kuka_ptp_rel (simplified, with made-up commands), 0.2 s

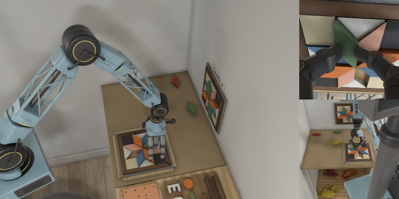R joints -5 47 -16 106 22 39 83, 663 -71 60, -14 5 -99, -33 -95 0, 17, tips 0 -22 175, 30 103 172, 0 18 178, -30 104 172. Torso joints 580. Base. Camera 255 -829 1376, 31 58 -76, 86 -51 -4

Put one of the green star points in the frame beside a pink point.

PTP_REL {A1 0.09, A2 0.30, A3 0.12, A4 -0.02, A5 0.12, A6 -0.30, A7 -0.11}
GRIP(1.5)
